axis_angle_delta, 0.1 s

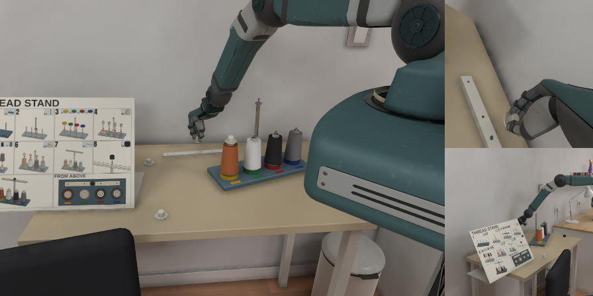R 721 -281 841, 7 -13 -99, 95 -29 11, 10, tips 15 33 124, 24 58 125, 6 58 125. Base. Camera 22 497 1309, 54 -72 -44, -79 -61 3

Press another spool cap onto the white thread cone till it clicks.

position: -5.0 0.4 3.2; rotation: 0.00 0.00 -1.00 1.5; gripper: 0.0; thumb: 0.2 1.2 -0.4; index: -0.1 -0.5 -0.2; middle: 0.0 -0.4 -0.1
base: 0.0 0.0 0.0
